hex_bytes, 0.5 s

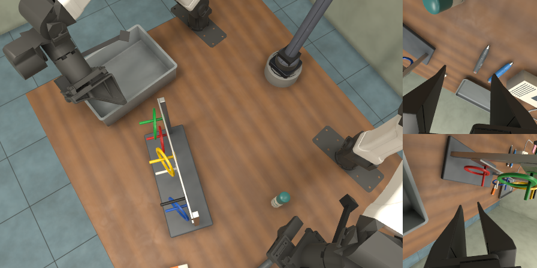R -183 683 334, 45 68 -57, 58 -71 -40, 25. L 199 717 18, -39 92 0, 64 27 -72, 75. Camera 845, 1 94 34, 100 -1 0

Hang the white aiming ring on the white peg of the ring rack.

8E63E6603C056CA7BCAAB8007FF800800800800000
